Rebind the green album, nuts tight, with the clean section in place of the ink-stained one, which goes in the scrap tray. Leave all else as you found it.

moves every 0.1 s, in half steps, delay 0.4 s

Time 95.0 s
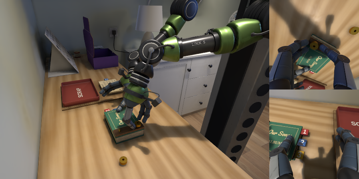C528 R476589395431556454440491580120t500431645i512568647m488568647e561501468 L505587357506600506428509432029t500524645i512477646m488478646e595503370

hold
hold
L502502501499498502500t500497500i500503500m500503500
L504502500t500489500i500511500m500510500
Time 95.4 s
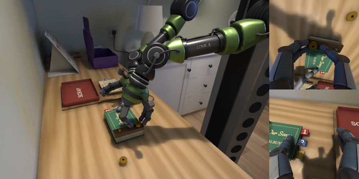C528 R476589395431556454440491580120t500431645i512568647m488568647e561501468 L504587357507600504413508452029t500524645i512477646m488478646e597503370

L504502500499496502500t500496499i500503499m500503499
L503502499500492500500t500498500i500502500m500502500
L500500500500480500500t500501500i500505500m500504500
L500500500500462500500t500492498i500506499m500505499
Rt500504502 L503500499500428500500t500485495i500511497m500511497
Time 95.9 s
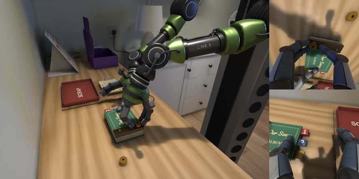C528 R476589395431556454440491580120t500431645i512568647m488568647e561501468 L505587357506600503413507451019t500519645i512482647m488482646e598503370

L503500499500396500500t500484493i500511495m500511495
L504500497500372500500t500484493i500512495m500511496
L504500497500362500500t500483492i500512495m500511495
Rt500503501 L504498500498358499500
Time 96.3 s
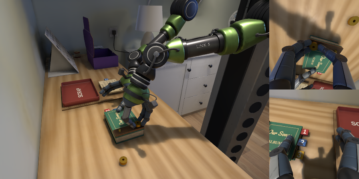C528 R476589395431556454440491580120t500431645i512568647m488568647e561501468 L505587357505600504420507440015t500517645i512485646m488485646e598503370

L504498500498356499500
L504498500499356497500
L504498502499358497500
L505498503501358498500
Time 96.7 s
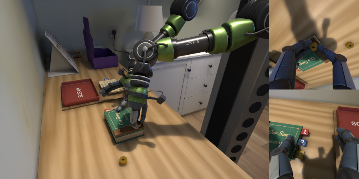C528 R476589395431556454440491579119t500431646i512568647m488568647e561501468 L505588357501600508477508403012t500516644i512486646m488487645e591503370

L505498504501358498500t500486494i500511496m500510496
Rt500503500 L503498504501358498500t500484493i500512495m500512495
L503498504501358498500
L502498505501358498500
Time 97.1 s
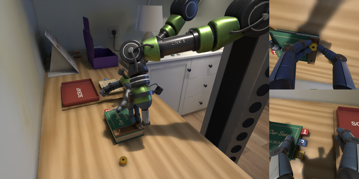C528 R476589395431556454440491579119t500431646i512568647m488568647e561501468 L506588357495600506554507416012t500515644i512486646m488486645e581502370

L502498505501358498500
L500498504501358498500t500486494i500511496m500510496
L500498504501360498500t500488496i500509497m500509497
L498498504503360499500t500489496i500508497m500508497
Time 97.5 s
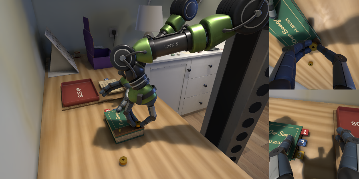C528 R476589395431556454440491579119t500431645i512568647m488568647e561501468 L506587357492600501598508480012t500515644i512486646m488486645e573500368

Rt500503502 L498498504502358501500
L498498504502358501500m500508497
L496498503502358501500
L497500501502358501500
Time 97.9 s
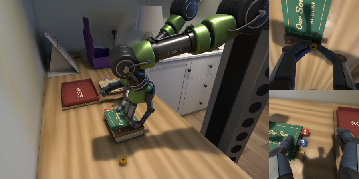C528 R476589395431556454440491579119t500431645i512568647m488568647e561501468 L506587358494600495582507556012t500515644i512486646m488486646e573500366

L497498501502358501500
L497498501502358501500
L498498499502358501500
L498500499502358501500
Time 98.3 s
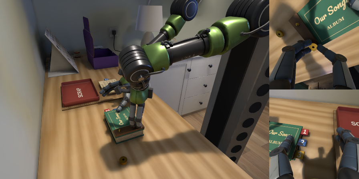C528 R476589395431556454440491579119t500431646i512568647m488568647e561501468 L505587358499600493517507598013t500515644i512486646m488486646e580501365

L498500499500362500500t500487495i500510496m500509497
L498498499499384502500t500486494i500512495m500511496
L498498499499412502500t500484493i500513495m500512495
Rt500503501 L498498499501446503500
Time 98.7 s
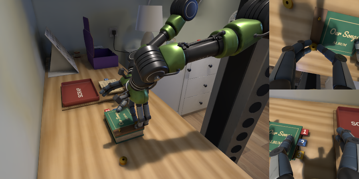C528 R476589395431556454440491579120t500431646i512568647m488568647e561501468 L505587358505600494441507581013t500516644i512485646m488486646e590503368

hold
L500498500499490502500
hold
hold
